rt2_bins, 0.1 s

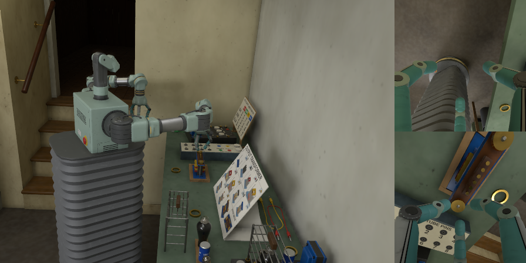R 580 -28 994, 0 0 -100, -87 50 0, 37, tips 0 -26 146, 23 13 146, -23 13 146. L 399 402 1049, 1 0 -100, 100 0 1, 81, tips 0 48 146, 42 -25 146, -42 -24 147. Base. Camera -449 -1477 1779, 53 77 -36, 84 -54 8

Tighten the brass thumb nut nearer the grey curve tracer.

0 128 128 128 128 128 128 189 128 128 128 128 128 128 128 128 128 128 128 128 128 128 128 111 128 128 128 128 128 128 128 128 128 128 128 128
